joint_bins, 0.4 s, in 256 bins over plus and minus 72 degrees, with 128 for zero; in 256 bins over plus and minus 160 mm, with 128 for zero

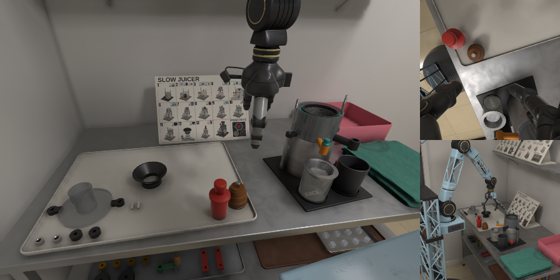R joints -4 15 5 128 -3 37 37, 537 69 237, 0 -1 -100, 90 -45 1, 81, tips 0 -60 176, 30 125 157, 0 44 178, -30 125 157. Torso joints 581. Camera 83 333 500, 83 -24 -51, -28 -96 1

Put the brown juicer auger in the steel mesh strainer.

122 140 132 135 120 109 133 103 128 137 128 128 128 128 128 128 128 128 128 128 128
